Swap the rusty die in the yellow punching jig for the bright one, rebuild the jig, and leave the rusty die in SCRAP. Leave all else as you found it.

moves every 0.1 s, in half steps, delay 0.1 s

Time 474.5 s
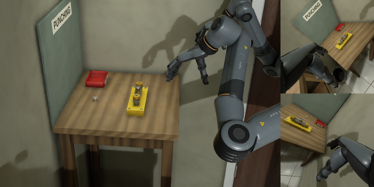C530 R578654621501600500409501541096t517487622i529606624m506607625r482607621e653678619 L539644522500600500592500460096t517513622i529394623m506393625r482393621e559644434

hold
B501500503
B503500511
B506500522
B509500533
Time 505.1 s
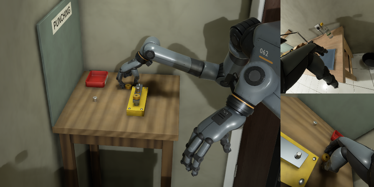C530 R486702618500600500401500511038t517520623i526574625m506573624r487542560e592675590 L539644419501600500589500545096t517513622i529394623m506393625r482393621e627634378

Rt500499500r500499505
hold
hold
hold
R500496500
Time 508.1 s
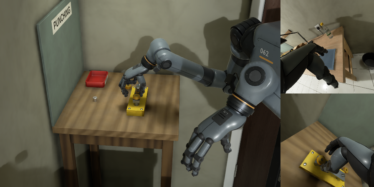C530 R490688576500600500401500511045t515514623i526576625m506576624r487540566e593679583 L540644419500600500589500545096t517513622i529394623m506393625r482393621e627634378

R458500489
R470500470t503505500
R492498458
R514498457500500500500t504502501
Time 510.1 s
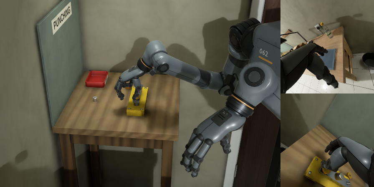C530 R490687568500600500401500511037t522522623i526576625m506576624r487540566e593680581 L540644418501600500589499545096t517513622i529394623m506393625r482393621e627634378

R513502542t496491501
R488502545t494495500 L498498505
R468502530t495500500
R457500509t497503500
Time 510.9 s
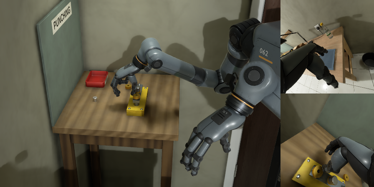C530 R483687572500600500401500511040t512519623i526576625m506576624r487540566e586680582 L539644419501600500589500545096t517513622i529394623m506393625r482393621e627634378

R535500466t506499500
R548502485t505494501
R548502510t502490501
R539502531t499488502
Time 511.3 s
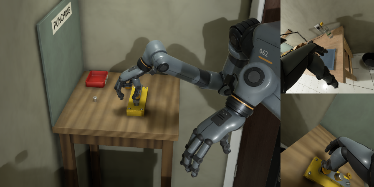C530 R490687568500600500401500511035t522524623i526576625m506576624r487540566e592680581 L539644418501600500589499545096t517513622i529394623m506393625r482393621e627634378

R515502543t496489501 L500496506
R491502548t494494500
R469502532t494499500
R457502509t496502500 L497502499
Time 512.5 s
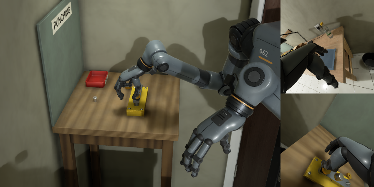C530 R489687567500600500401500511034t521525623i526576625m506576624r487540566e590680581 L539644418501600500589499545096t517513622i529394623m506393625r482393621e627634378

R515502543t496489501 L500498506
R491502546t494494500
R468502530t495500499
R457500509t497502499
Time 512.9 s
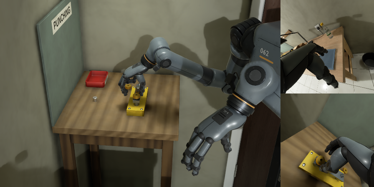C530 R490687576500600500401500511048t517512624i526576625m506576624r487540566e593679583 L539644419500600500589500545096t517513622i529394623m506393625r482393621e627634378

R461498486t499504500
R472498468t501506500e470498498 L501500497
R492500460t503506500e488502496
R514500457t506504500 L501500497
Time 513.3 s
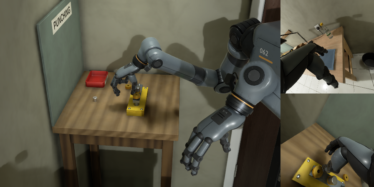C530 R483687572500600500401500511040t512520623i526576625m506576624r487540566e586679583 L539644419501600500589500545096t517513622i529394623m506393625r482393621e626634378

R535500466t506499501
R548502485t505495501
R547502513t502491501
R539502531t499489501
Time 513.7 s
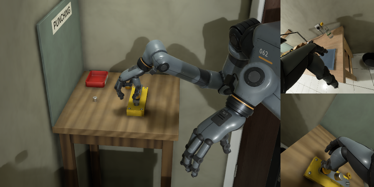C530 R489687567500600500401500511034t521525623i526576625m506576624r487540566e590680582 L539644418501600500589499545096t517513622i529394623m506393625r482393621e627634378

R522502526t496490501
R510502516t494494500 L498498505
Rt495499500
Rt498503500
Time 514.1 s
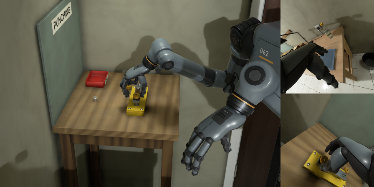C530 R493687572500600500401500511046t517513624i526576625m506576624r487540566e596680582 L539644419501600500589500545096t517513622i529394623m506393625r482393621e626634379

R501500497 L501502497
Rt500503500
hold
R499500498
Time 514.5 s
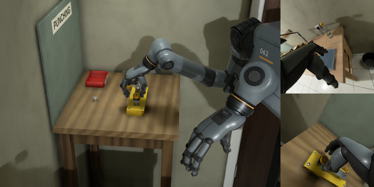C530 R493687571500600500401500511043t517516624i526576625m506576624r487540566e596680582 L539644419500600500589500545096t517513622i529394623m506393625r482393621e626634378

hold
hold
Rt500501500
hold
R497500510t501502500
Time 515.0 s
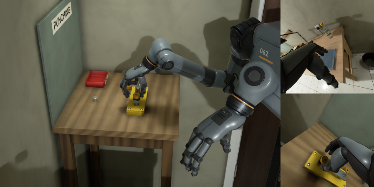C530 R493687571500600500401500511043t516516624i526576625m506576624r487540566e596680582 L539644419500600500589500545096t517513622i529394623m506393625r482393621e627634378

R488502526
R474502528t500502499
R460500519t499504499
R453498500t500506499 L498500501
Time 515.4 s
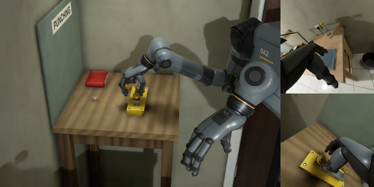C530 R490687575500600500401500511047t516513624i526576625m506576624r487540566e592679584 L540644419500600500589500545096t517513622i529394623m506393625r482393621e627634378

R458498479t502508500
R478498463t504508500
R504500456
R525500463t505500500
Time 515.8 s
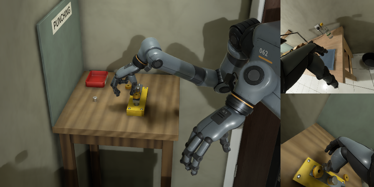C530 R483687573500600500401500511038t514521623i526576625m506576624r487540566e586679583 L539644419501600500589500545096t517513622i529394623m506393625r482393621e627634378

R541500479t504496501
R544500499t502492501
R540502522t499490501
R524502538t497490501
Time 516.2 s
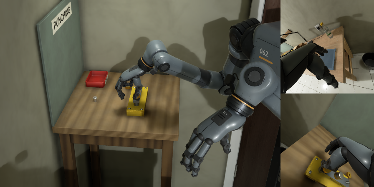C530 R490687567500600500401500511034t522525623i526576625m506576624r487540566e592680581 L539644418501600500589500545096t517513622i529394623m506393625r482393621e627634378

R501502544t494493501 L499498504
R476502534t495498500
R458500519t497500500
R456498496t499502500 L499502496
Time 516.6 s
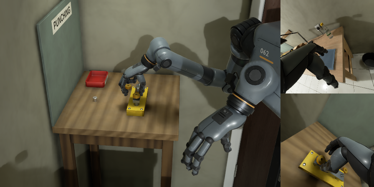C530 R490687576500600500401500511046t516513624i526576625m506576624r487540566e592679584 L539644419500600500589500545096t517513622i529394623m506393625r482393621e626634379

R464500477t501504500
R483500464t502504500
R504500458t504502500
R525500463t504497500 L503500497
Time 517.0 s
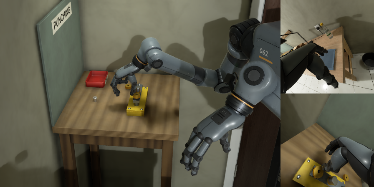C530 R483687573500600500401500511039t514520623i526576625m506576624r487540566e586679583 L539644419501600500589500545096t517513622i529394623m506393625r482393621e626634378

R544500480 L504500499
R547500502t500493501
R540502524t498493501 L501498504
R521502535
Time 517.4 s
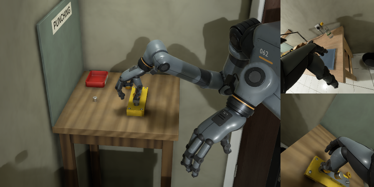C530 R490687567500600500401500511040t520519623i526576625m506576624r487540566e592680581 L540644418501600500589500545096t517513622i529394623m506393625r482393621e627634378

R500502540t497499500 L497500503
R477502531 L498500501
R461500516 L499500498
R457498498t500503500
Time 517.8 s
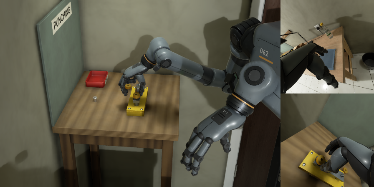C530 R490687576500600500401500511046t516514624i526576625m506576624r487540566e592679584 L539644419500600500589500545096t517513622i529394623m506393625r482393621e626634378

R464498477
R481500464t503504500
R504500456t505502500e498502494
R527500463t505499500
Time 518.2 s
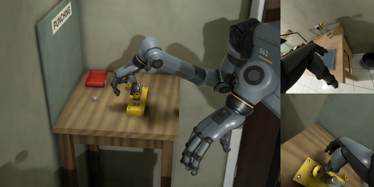C530 R483687572500600500401500511039t515520623i526576625m506576624r487540566e586679583 L539644419501600500589500545096t517513622i529394623m506393625r482393621e627634378

R544502480t503497500
R546502503t500495500
R538500523t498495500
R528500524t497496500
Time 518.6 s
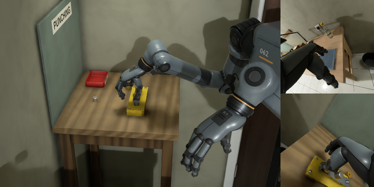C530 R491687568500600500401500511041t520518623i526576625m506576624r487540566e594679583 L540644418500600500589500545096t517513622i529394623m506393625r482393621e627634378

R521502512t497499500
R515502499t498500500
Rt499501500
hold
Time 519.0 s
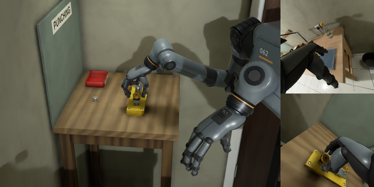C530 R495687571500600500401500511043t517516623i526576625m506576624r487540566e598679583 L539644419501600500589500545096t517513622i529394623m506393625r482393621e627634378

Rt500501500
hold
hold
hold
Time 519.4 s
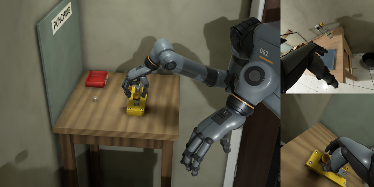C530 R495687571500600500401500511042t517517623i526576625m506576624r487540566e598679583 L539644419501600500589500545096t517513622i529394623m506393625r482393621e627634378

R494500502
R486500507
R480500520
R477500530
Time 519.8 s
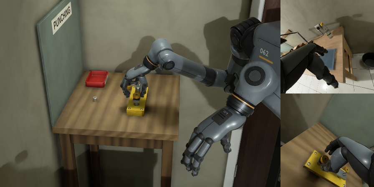C530 R493687573500600500401500511043t517516623i526576625m506576624r487540566e596679583 L539644419500600500589500545096t517513622i529394623m506393625r482393621e627634378

R468498524t500502500
R458500508
R459500487t502504500
R468500469t503504500
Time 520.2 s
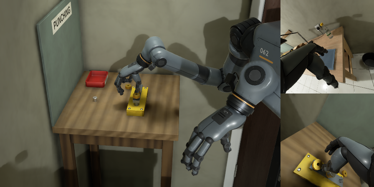C530 R485687575500600500401500511042t514517623i526576625m506576624r487540566e588679584 L539644419500600500589500545096t517513622i529394623m506393625r482393621e627634378

R492500458
R516500460t503499501
R536500475t502497501
R546500492t501495501
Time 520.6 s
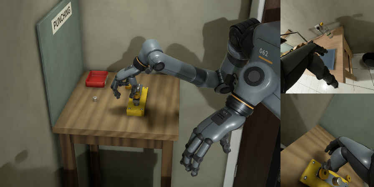C530 R486687568500600500401500511036t520523623i526576625m506576624r487540566e588680582 L539644418501600500589500545096t517513622i529394623m506393625r482393621e627634378

R543502512t498493501
R532502529t497494500
R510500541t496497500 L499500503
R487500541t497500499
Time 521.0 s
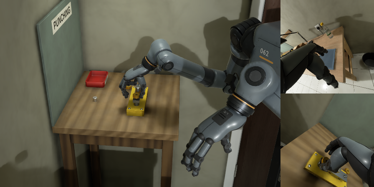C530 R493687571500600500401500511044t518515624i526576625m506576624r487540566e595679583 L540644419500600500589500545096t517513622i529394623m506393625r482393621e627634378

R466500525t498501499
R456500507 L499500498
R459500487t500502500
R472500470t502503500
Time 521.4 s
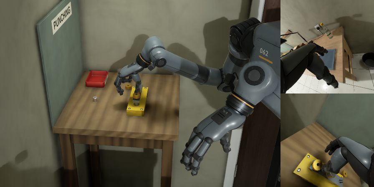C530 R485687575500600500401500511044t514516623i526576625m506576624r487540566e588679584 L539644419500600500589500545096t517513622i529394623m506393625r482393621e627634378

R494500460
R516500460t504499501
R537500472
R547500490t502493501
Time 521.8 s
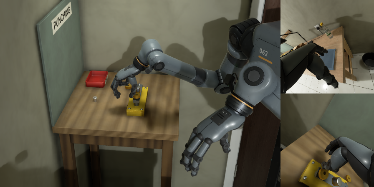C530 R486687568500600500401500511035t519524623i526576625m506576624r487540566e588680582 L539644418501600500589499545096t517513622i529394623m506393625r482393621e627634378

R545502514t499491501
R535502528t497493500
R527502522
R519502506t498500500
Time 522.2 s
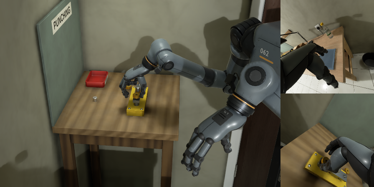C530 R494687571500600500401500511045t517514624i526576625m506576624r487540566e597679583 L540644419500600500589500545096t517513622i529394623m506393625r482393621e627634378

R511502494t499503500
R504500494
hold
hold
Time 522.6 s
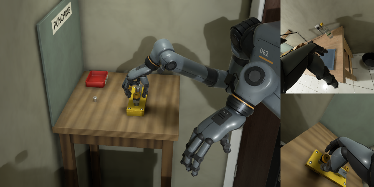C530 R496687570500600500401500511042t517517624i526576625m506576624r487540566e598679582 L539644419500600500589500545096t517513622i529394623m506393625r482393621e627634378

hold
hold
hold
R498500501
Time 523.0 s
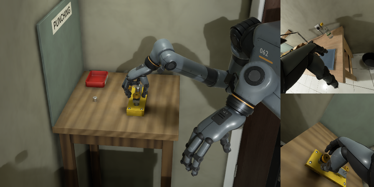C530 R495687571500600500401500511042t517517624i526576625m506576624r487540566e598679583 L539644419501600500589500545096t517513622i529394623m506393625r482393621e627634378

hold
hold
hold
R504500499t500506500i499494500m500495501
R506500498t500512500i499489500m500490501
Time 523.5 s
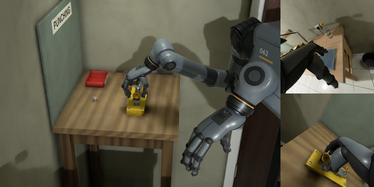C530 R495687571500600500401500511042t517517624i526575625m506576624r487540566e598679582 L539644419501600500589500545096t517513622i529394623m506393625r482393621e627634378

Rt501506499i500497500m500498500
Rt502524493i499488497m500489496r500500498
Rt500503500i500496500m500495500r500500501
Rt500505499i500496499m500497499r500500501
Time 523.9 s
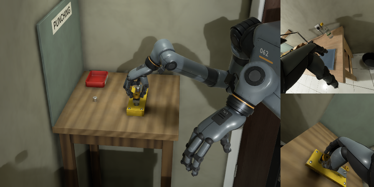C530 R496687570500600500401500511023t517528623i525567624m506568624r487540566e599679582 L540644419500600500589500545096t517513622i529394623m506393625r482393621e627634378

Rt503524491i499487496m500489495r500500499
Rt506542479i498480492m500482491r500500497
R501496502i498480492
R501492502t506542478i498477491m500479491r500500497
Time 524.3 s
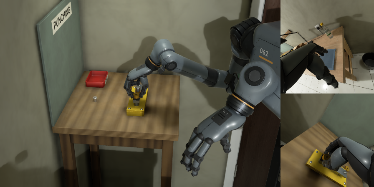C530 R496687570500600500401500511019t517530622i525565624m506566623r487540564e599679582 L540644419500600500589500545096t517513622i529394623m506393625r482393621e627634378

R499488503t506539480i498478492m500480491r500500497
R499482503t505535484i498480493m500482492r500500497
R499478503t504530488i499484495m500485494r500500497
R497478499t503523492i499488496m500488496
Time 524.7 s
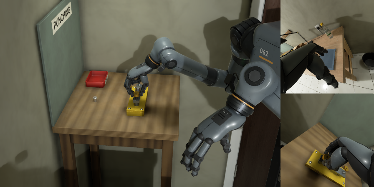C530 R496684571500600500401500511019t517530623i525565624m506566624r487540561e597679583 L539644419501600500589500545096t517513622i529394623m506393625r482393621e627634378

R487478488t503517494i499490497m500491497r500501497
R474478473t502513496i499492498m500493498e455498505
R455486457t502511497i500494498m500494498
R439498443t502515496i499492498m500492497r500501499
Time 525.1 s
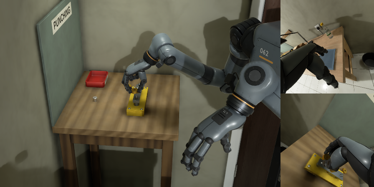C530 R492680567500600500401500511020t517529623i525565625m506566624r487541557e587679583 L540644419500600500589500545096t517513622i529394623m506393625r482393621e627634378

R433522437t502519494i499490497m500491496
R438546439t503525491i499487496m500488495r500501499
R463566462t503526490
R488578483t504528490i499485496m500486495r500501500
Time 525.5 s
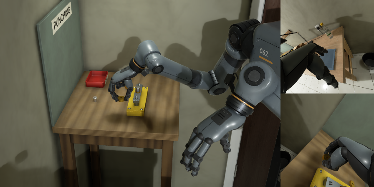C530 R478687554501600500401501511019t517529623i525565624m506566624r486542556e577680579 L539644419501600500589500545096t517513622i529394623m506393625r482393621e627634378

R501572497
R503554501t503526490i499486495m500487495
R502534499t503522493i499488496m500489496
R500520500t502517495i499491497m500491497
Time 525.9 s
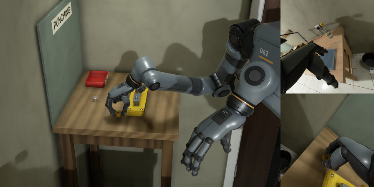C530 R478700554500600500401500511019t517530623i525564625m506566624r486543557e582681578 L540644419500600500589500545096t517513622i529394623m506393625r482393621e627634378

R500510500t502514496i499492498m500493497
R502506499t502512497i500494498m500494498
Rt502511497
Rt502512497
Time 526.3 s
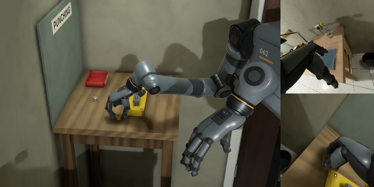C530 R478703553500600500401500511020t517529623i525565625m506566624r486543557e583681577 L539644419501600500589500545096t517513622i529394623m506393625r482393621e627634378

Rt502515496i499493498m500493498
Rt502519494i499491497m500491497
Rt501515496i499493498m500493498
Rt500505499i500498499m500498499
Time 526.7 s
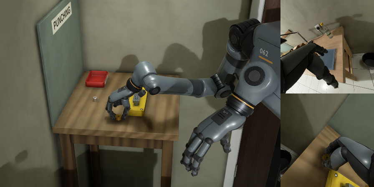C530 R478703553500600500401500511020t517529623i525565624m506566624r486543557e583681577 L539644419501600500589500545096t517513622i529394623m506393625r482393621e627634378

Rt500499500i500501500m500501500
Rt500498500i500501500m500501500
Rt500498500i500502500m500502500
Rt500498500i500502500m500502500
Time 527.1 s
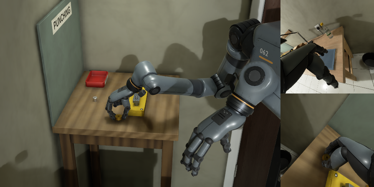C530 R478702553500600500401500511024t517526623i525566624m506567625r486543557e583681577 L539644419501600500589500545096t517513622i529394623m506393625r482393621e627634378

Rt500495500i501506500m500505500r500499502
Rt500491500i501509500m500509500r500499505
Rm500507500r500499505
Rr500499505
